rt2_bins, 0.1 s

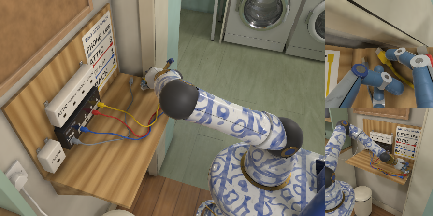R 585 -283 30, 62 -54 -58, -46 35 -82, 31, tips 0 28 103, 18 10 146, -18 10 146. Base. Camera 223 568 827, 22 -65 -73, -95 -33 0

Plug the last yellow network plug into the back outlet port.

0 128 127 127 128 128 128 200 128 128 128 128 128 128 128 128 128 128 128 128
